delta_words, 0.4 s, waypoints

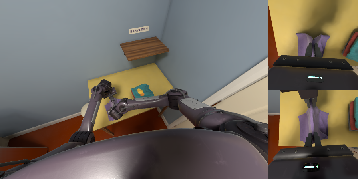R -154 711 274, -22 87 45, 90 1 43, 9. L -204 714 382, -2 100 4, 90 0 43, 9. Base. Camera 841, 0 83 55, 100 0 0

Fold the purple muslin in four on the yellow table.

R right 4 up 38 away 4 ccw 4 tipright 1 close 1 L left 3 up 38 ccw 4 close 4 B500500500
